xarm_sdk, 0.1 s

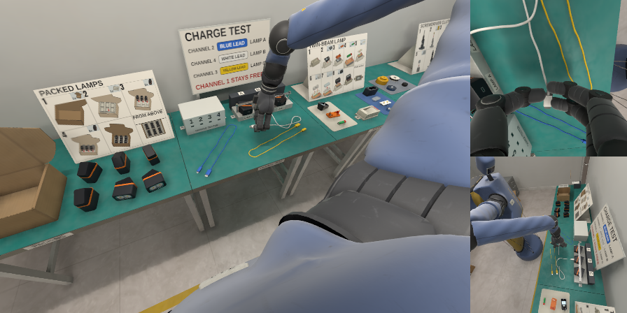R 586 -485 73, 7 11 -99, -89 46 -1, 4, tips 0 -16 159, 15 6 160, -15 15 160. Base. Camera 117 -52 618, 53 -35 -77, -56 -83 0
arm.set_servo_cartesian([585.8, -485.5, 72.8, -179.3, 7.5, -117.3])
arm.set_gripper_position(24)
arm.move_thumb(0.0, -16.5, 158.9)
arm.move_index(15.2, 6.0, 159.6)
arm.move_middle(-15.2, 14.7, 160.4)
base.move(0.0, 0.0, 0.0)

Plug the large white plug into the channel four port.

arm.set_servo_cartesian([595.3, -450.2, 77.3, -179.0, 8.1, -133.7])
arm.set_gripper_position(0)
arm.move_thumb(0.0, -10.8, 155.8)
arm.move_index(15.2, 2.8, 157.9)
arm.move_middle(-15.2, 9.9, 158.3)
